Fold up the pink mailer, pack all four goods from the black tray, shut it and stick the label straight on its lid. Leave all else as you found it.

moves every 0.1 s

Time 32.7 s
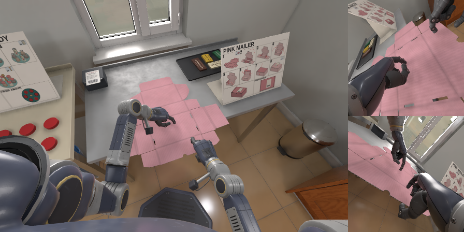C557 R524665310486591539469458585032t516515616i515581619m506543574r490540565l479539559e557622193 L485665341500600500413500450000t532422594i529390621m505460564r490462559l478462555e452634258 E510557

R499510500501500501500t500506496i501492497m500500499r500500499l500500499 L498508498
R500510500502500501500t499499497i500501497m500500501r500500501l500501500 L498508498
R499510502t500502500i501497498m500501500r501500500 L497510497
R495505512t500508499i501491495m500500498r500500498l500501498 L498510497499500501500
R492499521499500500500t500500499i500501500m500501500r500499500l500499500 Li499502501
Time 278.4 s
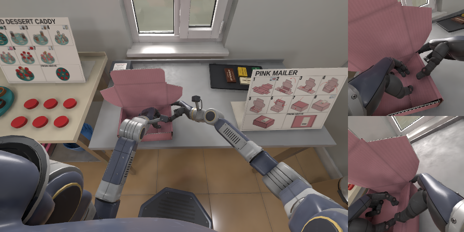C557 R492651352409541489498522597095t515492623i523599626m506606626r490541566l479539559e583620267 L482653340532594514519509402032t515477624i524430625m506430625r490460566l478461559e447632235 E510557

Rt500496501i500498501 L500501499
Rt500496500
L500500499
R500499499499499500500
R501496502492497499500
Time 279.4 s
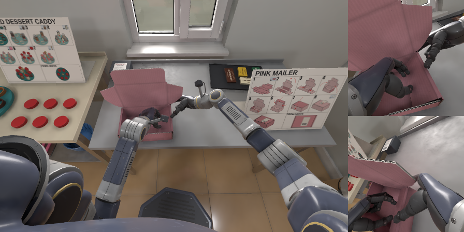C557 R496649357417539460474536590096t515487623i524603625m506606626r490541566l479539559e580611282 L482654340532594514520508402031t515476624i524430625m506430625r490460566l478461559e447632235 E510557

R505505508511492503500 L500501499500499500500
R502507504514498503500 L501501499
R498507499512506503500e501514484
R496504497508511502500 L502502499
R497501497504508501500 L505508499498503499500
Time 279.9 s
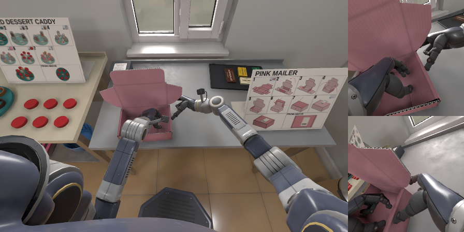C557 R496652358413542472477516596096t515486623i524604625m506606626r490541566l479539559e578615278 L482655340532594514520508402030t515476624i524430625m506430625r490460566l478461559e447632235 E510557

L508513500497505499500
Rt500502501 L510513501498503500500t501501501
L512512500t500501500
Rt500503501 L511507499
R499500498 L509503499
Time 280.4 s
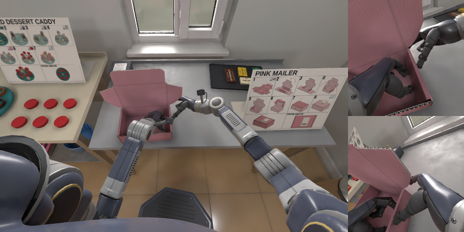C557 R496652359413542473478516596096t514485622i524604625m506606626r490541566l479539559e578616277 L487660341533594511517505402031t515476624i522431625m506430625r490460566l478461559e447633237 E510557

Rt501505502 L510503499
Rt502506502 L511504499i502498500
Rt503508503 L512505499i502497501
L512505498i503496501
Rt505511504
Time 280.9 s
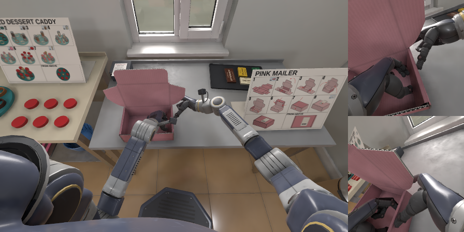C557 R497652359413541472477516596096t511481620i524604625m506606626r490541566l479539559e578616278 L490661341532594511517506402030t514476624i522432624m506430625r490460566l478461559e447633239 E510557

Rt507513505 L509504498i504495502
Rt508514505
Rt508516505 Lt502500501i504495502
Rt509517506 L508503498499503499500t502500501i504494502
R495502497501504500500t510518506 L508501498499504499500
R497502497501505500500t510519506 L508499499499504499500t502501500i505493502
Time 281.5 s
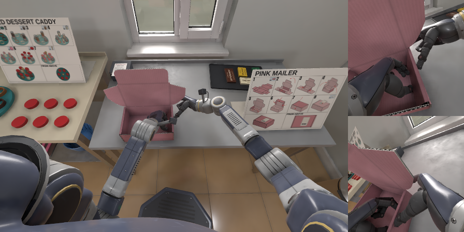C557 R497652359413542472477516596096t512483621i524604625m506606626r490541566l479539559e578616277 L490661341532594511516506402030t515476625i523432625m506430625r490460566l478461559e447633239 E510557

R497502496501506500500t511519506 L509496499499504499500t502501500
R497501497501506500500t510519505 L509494499500505499500
R496502497501503501500t510518505 L509494499t499500499
R495503497502501501500 L510495499i504499500
R496503498503500500500t505513503 L510495500t499500500i503502499
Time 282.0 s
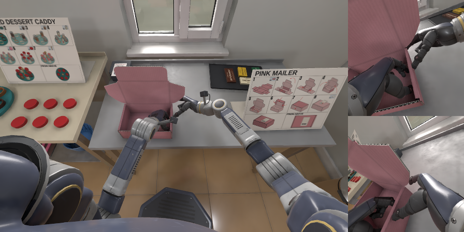C557 R498653358412541475480514597096t521493625i524604625m506606626r490541566l479539559e579618274 L492659341533594509513505401034t515476624i525425627m506430625r490460566l478461559e447633240 E510557

R497502499503499500500t502510502 L508495500i502503499
Rt499509502 Li502504499
Rt497508501 Li502505499
Rt495507501 Lt502500500i501505499
Rt495507501 Li501505499
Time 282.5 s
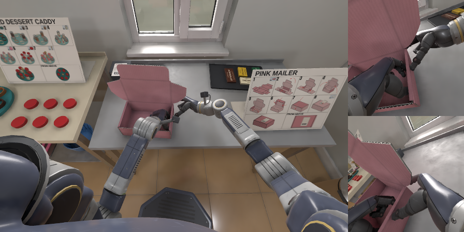C557 R498653358412541474478513597096t520491624i524604625m506606626r490541566l479539559e578618274 L493659341532594508513504401033t514477624i525427626m506430625r490460566l478461559e448633241 E510557

Rt495507502 Li500506499
R497502499502502499500t495508502 L504497499t503499500
R497504498505502500500t496508502 L503499499
R498505497508501501500 L503500498i500504499
R497505497509501501500t498507502 L502501498t504498500
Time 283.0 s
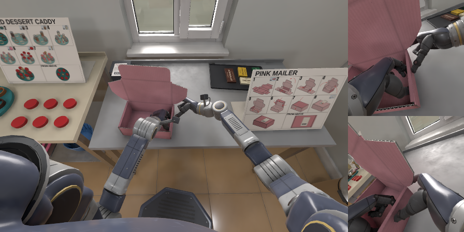C557 R498654358412542477478507597096t514490624i524604625m506606626r490541566l479539559e577619273 L493659341533594509512505401032t514477624i525430625m506430625r490460566l478461559e448633241 E510557

R497504498507501501500 L503502499i500504499
R497504498504502501500t499506501 L505502499
R497502498502503501500t500505501 L506502499t504499500i500503500
R496502498502503500500 L508503498
R495502498502503500500t500505501 L508504498t505499500
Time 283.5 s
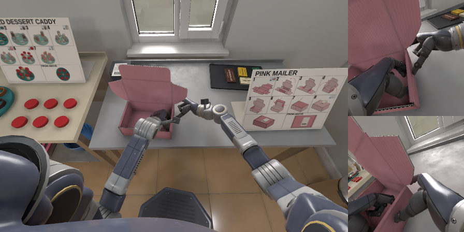C557 R499655358411542482480500598096t514488623i524604625m506606626r490541566l479539559e576621270 L494660341533594509513505401030t513476624i524432625m506430625r490460566l478461559e448633241 E510557

Rt501506502 L508506498i500501500
L507509498t506500500
R495503497 L506509497i501500501
L506509497t507502501i501499501
Rt502507502 L506509497
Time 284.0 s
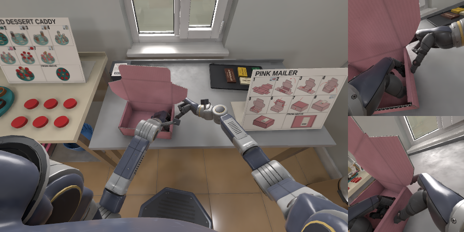C557 R499654358411542483481499598096t514487623i524604625m506606626r490541566l479539559e576621270 L494663341533594509512506401027t513474624i523432625m506430625r490460566l478461559e448633241 E510557

L505507497t507503501i502498500
R496502497500499500500 L502504497t508504501
R497502498500498500500 L500501498t508505501
R497501499501498500500 L498500498t507506501
R498501499501498500500 L497499498t507507502
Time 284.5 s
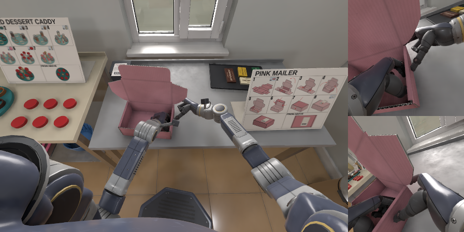C557 R498655358412542479477499597096t516489623i524604625m506606626r490541566l479539559e576620271 L493664341533594509511505401028t516473624i525431625m506430625r490460566l478461559e447633239 E510557

L495498498
R499500499t500505501 L494498498t504506501i499500500
Rt499504501 L494498498t502504500
L495498499t500503500
Rt499501500 L497498500t499501500
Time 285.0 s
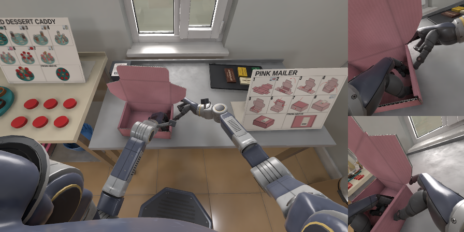C557 R498655358412542479476499597096t516492624i524604625m506606626r490541566l479539559e575620272 L490664340533594509511505401035t520480625i524430625m506430625r490460566l478461559e447633238 E510557

Rt499500499 Lt497498499
Rt499498499 Lt496497499
Rt499497499 Lt496497499
Rt500496500
hold
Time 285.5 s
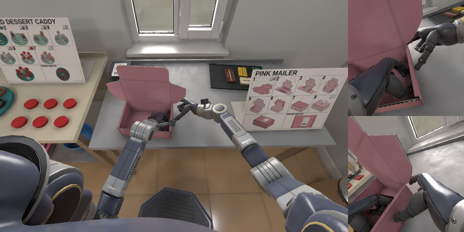C557 R498655358412542479477499597096t515489623i524604625m506606626r490541566l479539559e575621271 L490663341533594509512505401032t515477624i524430625m506430625r490460566l478461559e447633238 E510557

L499499498
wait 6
L500499499
hold
hold
R518497496500507500500 L499494500
R536495493500514500500e517513464 L498488500500501500500
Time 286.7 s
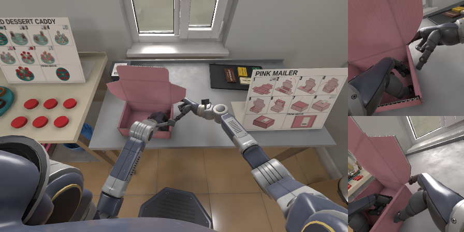C557 R501655357411542483481499598096t515488623i524604625m506606626r490541566l479539559e577622268 L490662340534594509512505401032t515477624i524430625m506430625r490460566l478461559e448633238 E510557

R543494492500516500500e515513461 L498486499
R541495492499515500500e509511464 L498486499500502500500
R537493488499513497500 L498487500
R533489482499510493500 L498487501500501500500
R530485476499508491500 L499487501
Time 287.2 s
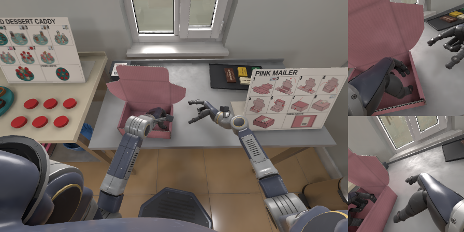C557 R523651353412547507508500600096t515488623i524604625m506606626r490541566l479539559e581628246 L489655341534594508509505401032t515477624i524430625m506430625r490460566l478461559e448633240 E510557

R526482474499506489500 L500486500500499500500
R517481477500501487500 L501487499500498500500
R508481481502497485500 L502487499500498500500
R501482485503494485500e512495499 L503487499500498500500
R498481487503492485500e519493505 L503487499500498500500
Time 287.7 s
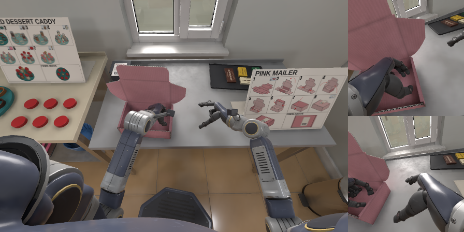C557 R532641342426566511509494599096t515488623i524604625m506606626r490541566l479539559e580630236 L490648341534594509512505401032t515477624i524430625m506430625r490460566l478461559e449634244 E510557

R497481487504491484500 L504487499500498500500
R496481487504491485500 L506489498500497500500
R496481487504491485500 L509493498
R496482488504492486500 L510498499
R497489492503495491500 L507503499
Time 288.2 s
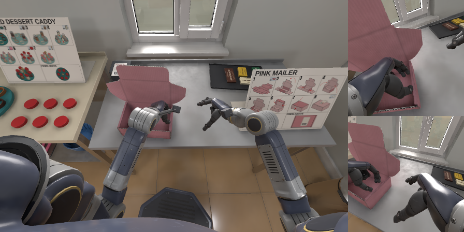C557 R531632335447584506491487599096t515488623i524604625m506606626r490541566l479539559e589626241 L494643341533594510516505401032t515477624i524430625m506430625r490460566l478461559e449634248 E510557

R499496497501498497500 L502508499
L500509499
L500511498
L501514499t499500501
L501516500t498500501
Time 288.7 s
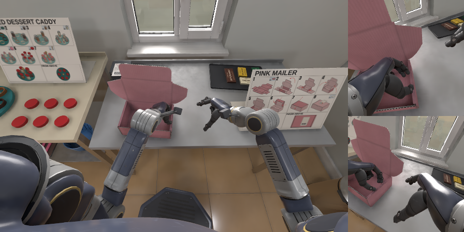C557 R531631335449586506488486598096t515488623i524604625m506606626r490541566l479539559e590625242 L495645341534593510515505401031t518476624i524430625m506430625r490460566l478461559e449634247 E510557

Lt496500501
Lt493500501
Lt490500500
Lt489501500
Lt499500500
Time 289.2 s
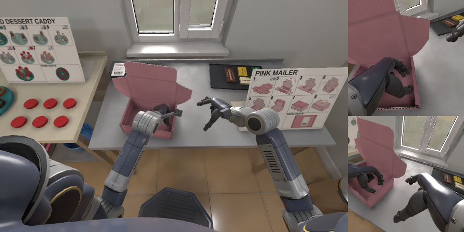C557 R531631335449586506488486598096t515488623i524604625m506606626r490541566l479539559e590625241 L495649341533594509515504401031t513476624i524430625m506430625r490460566l478461559e449634245 E510557

Lt502500500
R499498497 L499498497
L499498498
R499499499
hold
hold
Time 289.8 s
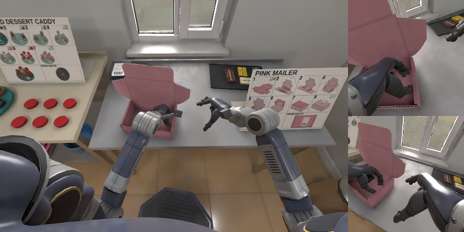C557 R531630334449586506488486598096t515488623i524604625m506606626r490541566l479539559e590625241 L495648340533594510515505401031t514476624i524430625m506430625r490460566l478461559e448634245 E510557

hold
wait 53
R497503501498505506500 L494493498501505500500
R495507503497509511500 L489486498501510500500t501499500
R493509504497511512500 L486485496500511501500t501495499i500502500m500502500r500500499
R493509504497511512500 L485488494500509503500t500499500i500501500m500501500r501500500
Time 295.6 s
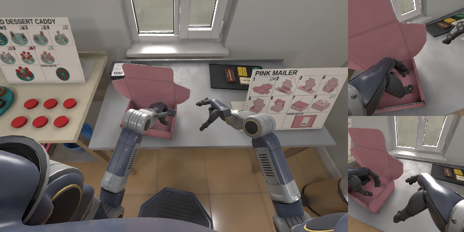C557 R529633336439579509501489599096t515488623i524604625m506606626r490541566l479539559e582629237 L491644339533594506504505400029t515475624i524431625m506431625r490460566l478461559e449634245 E510557

R494509504497511513500 L482491491500506507500t500496500i500502500m500501500
R494509503497511513500e470508486 L480494488500505510500t500501500i499500500
R494509503496511512500e467507487 L479496486500504511500t500501500i499500500r499500500
R494509503496511512500e455506489 L479496486500503510500i500499500r499500500
R493509504497512513500e436504490 L479497486500504510500
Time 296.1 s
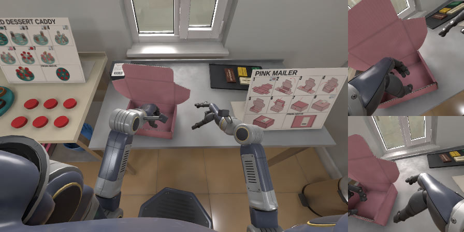C557 R525638339424562519524500597096t515488623i524604625m506606626r490541566l479539559e562634230 L479641333517598504494505400027t515474624i523432625m506432625r490460566l479461559e449633242 E510557

R493509504497512512500e432499493 L479497486500504511500
R492509503496511512500e444494495 L481500487500503511500t500495500i500502500m500502500r500500499
R494509503497511512500 L484505489500503509500t500499500i500501500m500501500r500499500
R493510503497511512500 L490515493500502505500t500496500i500502500m500502500
R492509503497510512500 L496524497t500501500i500499500m500499500r500500501
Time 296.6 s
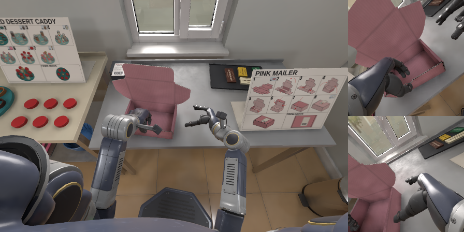C557 R521642342417545533543514589096t515488623i524604625m506606626r490541566l479539559e533630226 L470644327501600503487504401024t515472624i524433625m506433625r490459566l479461559e448632235 E510557

R488506502497506507500 L499523499t500496500i500502500m500501500r500500499
R483503502498502502500 L500517500t500501500r500501500
R481502502 L500514500
R482502502500500501500 L501513500t500497500i500503500m500503500r500500501
R485502501 L501507499i500504500m500504500
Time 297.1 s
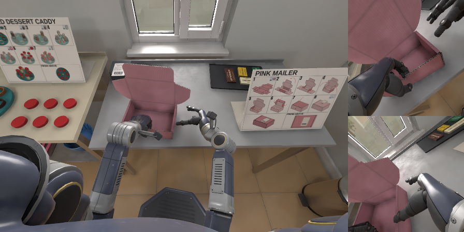C557 R512645344416540536547520586096t515488623i524604625m506606626r490541566l479539559e527628226 L469654327501600503487503401021t515471624i524435625m506434625r490460566l479461559e447630229 E510557

R489502501 L500502499i500505500m500504500
R491501500 Lt500496500i500505500m500504500
R492502500 L500500499t500496500i500505500m500504500
R490503500 L501506499i500505500m500504500
R491504500501500499500 L501511499t500496500i500505500m500504500
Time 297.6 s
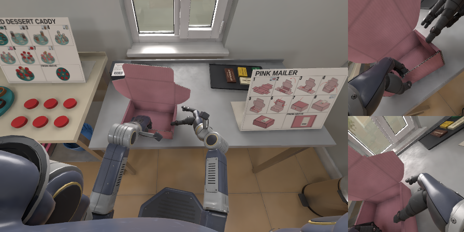C557 R506646344416539536547520586096t515488623i524604625m506606626r490541566l479539559e524627226 L469656327501600503487504401007t515464624i524442626m506441625r490460566l479461559e447630228 E510557

R495506500502500499500 L500507499t500496500i500501500m500504500
R498509499502500499500 Lt500496500i500499500m500504500
R501510499502500499500 L501506498499500500500t500496500m500505500r500500502
R501509499501500499500 Lt500498500i500501500m500501500
R502508500501500499500 Lt501486494i499508497m500506496r500500501l500500499
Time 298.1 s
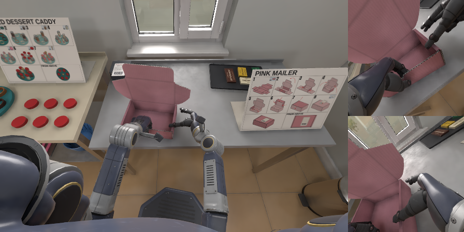C557 R505651345416540538547516587096t518487623i524604625m506606626r490541566l479539559e527628225 L469656328500600505487505401001t515460625i524443626m506445626r490460564l479461559e446630229 E510557

R501509500501500499500 Lt503473486i497515494m499513492r500499498l501500497
R501511499501500499500t493502500 Lt505465479i496519491m499518489r500500497
R501511499t489503500 Lt505466480i496517492r500499497l501499497
R500509499t487504501 L500505498i498517492
R500507500t482505501 Li500518492r500499497l500500498
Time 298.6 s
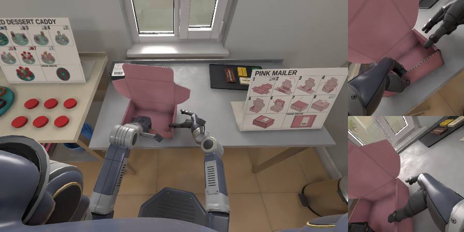C557 R505654345416539538547517587096t529484621i524604625m506606626r490541566l479539559e529629224 L469657328500600504486504401000t514458623i521446625m504446624r490458560l479460555e446630229 E510557

Rt478506501 Lt506467481l500500498
R499505500502499497500t476507501
Rt474508501 Li502519491r500499497l500499498
Rt473509500
Rt472509500
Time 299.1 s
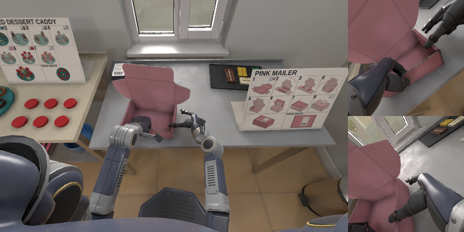C557 R505653345416539538547517587096t527485622i524604625m506606626r490541566l479539559e529629225 L469657328501600505486505401000t514457623i521446625m504446624r490457557l478459552e446630229 E510557

Rt471510499 Lt505467481i499518491l500499499
hold
R501508500t472511499
R501510500t476510500
R501511500t477510500 L499504499
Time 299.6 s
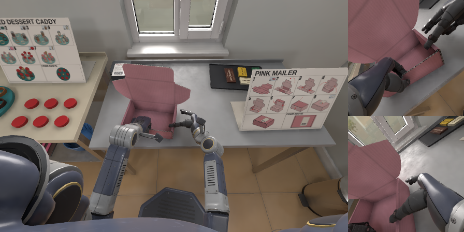C557 R505653345416539538547518586096t526485622i524604625m506606626r490541566l479539559e528629225 L470657328501600505486505401000t514457623i519446625m504446624r490457556l478458551e446630229 E510557

R501512500t477510501
R500510500t477511501
R500503501501499497500
R499496501500499498500t475511501
R499491502499500499500t481509501 Lt504468482l500500499
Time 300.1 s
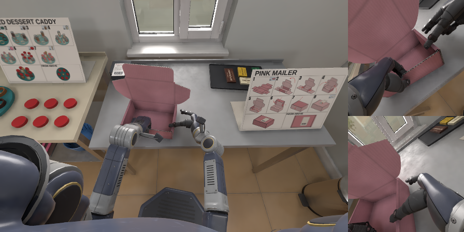C557 R505652345416539537547519586096t523487622i524604625m506606626r490541566l479539559e527628225 L470657328501600505486505401000t514457623i519446625m504446624r490457556l478458551e446630229 E510557

R500487502498500500500
R501481501497500502500t493506501
R509478500498500502500t499503500
R526481496501500500500t503497500e506503503
R538487493503498499500t503495500e519508501 L499503498
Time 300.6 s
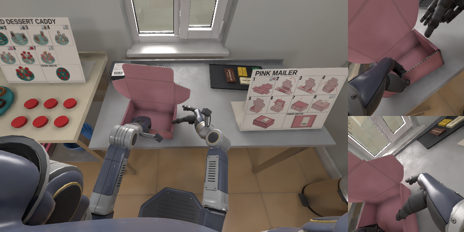C557 R510643344415539536547524585096t512493623i524604625m506606626r490541566l479539559e523627227 L470657328501600504486505401000t514457623i519446625m504446624r490457556l478458551e446630228 E510557

R535491492504494499500t502495500e530512501 L499502498
R526493494506491499500 L499502499
R517495495507487499500t502499500 L499501499
R512498495507484500500
R510500494507484500500e575507502 L499500499
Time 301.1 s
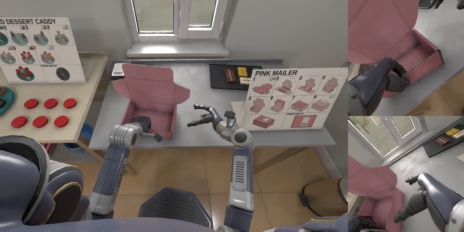C557 R523640341410538522529513595096t515488623i524604625m506606626r490541566l479539559e547633229 L470657328501600504487504401000t514458623i519446625m504446624r490457556l478458551e446630228 E510557

R510499494507484500500e575499504
R510498495506484500500 L500499499
R509497496507484501500 L500498499
R510498495507484501500 Lt503468482i500519491m501516491
R509497494507484500500 L499498499
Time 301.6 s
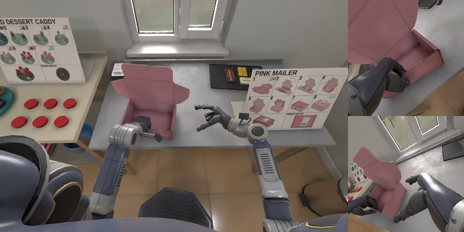C557 R528639337407537498498501600096t515488623i523604625m506606626r490541566l479539559e578630235 L469656327501600504487504401000t514458623i521446625m504446624r490457556l478458551e446630228 E510557

R509497494507484500500 Li499518492
R509498495507484500500 L500498499i497515494
R509498495507484500500
R509498495507484500500 L500498500
R508498494506484500500 L500498499i495513493m499517490
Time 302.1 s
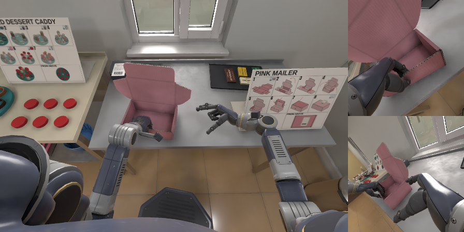C557 R534638334411539475468487594096t515488623i523604625m506606626r490541566l479539559e589625246 L469655327500600504487504401000t515458623i526446625m506446624r490457556l478458551e446630228 E510557

R510496496506488499500 L500498501
R516492500505495495500e514490508 L500499505500497500500
R519490502504501492500e515491500 L501499508500495500500i495515494
R521490503504503491500 L501500509500495500500
R520491503504504491500 L501500510500494500500i496516493
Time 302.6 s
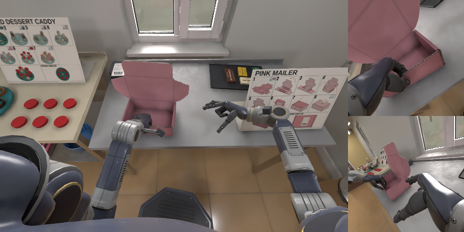C557 R543634334418550471458483589096t515488623i523604625m506606626r490541566l479539559e597619249 L470655331500600504493504400000t514457623i523446625m505446624r490457556l478458551e447631232 E510557

R519491504504504491500 L501500510500494500500i497517491
R517491506504503491500 L501500509500495500500
R514492509504503491500 L501499510500495500500
R510494510504504491500 L501499510500494500500
R506495509503505491500 L501499510501494500500
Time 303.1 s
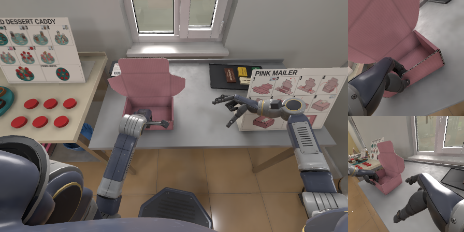C557 R552631339427565481462483591096t515488623i523604625m506606626r490541566l479539559e601616249 L470655337500600503504503400000t513457623i521446625m505446624r490457556l478458551e448633239 E510557

R504496508502505491500 L501500509501495500500
R502497508501505491500e509491503 L501500509500495500500
R500498510501505491500 L501499510500495500500
R499498511501505490500 L501499510500494500500
R497498511501506491500 L501500510500494500500
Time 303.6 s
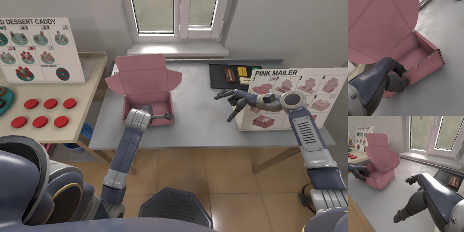C557 R554630345438578489468487594096t515488623i523604625m506606626r490541566l479539559e605612251 L471655343499600504514504401000t513457623i521446625m505446624r490457556l478458551e449634246 E510557

R496499512502506491500 L501500511500495500500
R497499513502505491500 L501500510500495500500
R497499513501505491500 L501499510500494500500
R496500512501505491500 L501499510500494500500
R496499512501506491500 L501499511500495500500
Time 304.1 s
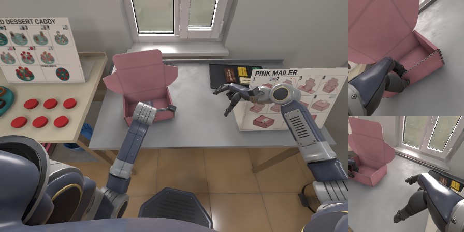C557 R553631353452588497476490596096t515488623i523604625m506606626r490541566l479539559e607607257 L472655349499600503525503403000t513457623i521446625m505446624r490457556l478458551e451634254 E510557

R496499512501506491500 L501499511501495500500
R496499513502505491500 L501500510501495500500
R496500513501505491500 L501500510500495500500
R496500513501505490500e500488517 L501499511500494500500
R496500513501505490500e499489517 L500499511500494500500
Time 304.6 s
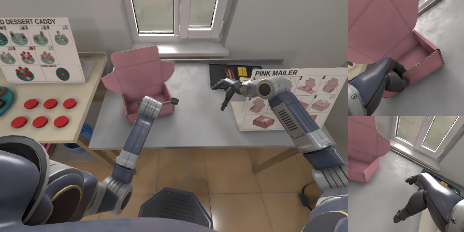C557 R552631360468595503484492598096t515488623i523604625m506606626r490541566l479539559e607602265 L473655355498600504535504406000t513457623i521446625m505446624r490457556l478458551e453633261 E510557

R496499513502506491500e497491517 L501499510500495499500
R497499510502505493500 L501499508500496500500
R498499504501502496500 L500499504500497500500
R499499500
hold
